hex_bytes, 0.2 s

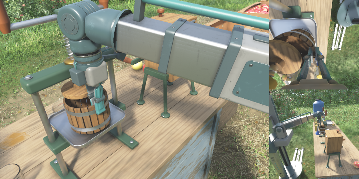R -119 324 440, 0 100 0, 71 0 -70, 5. Base. Camera 581, -3 53 85, 100 6 0

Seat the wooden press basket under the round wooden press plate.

8017FA8528077F8800CA3800800800
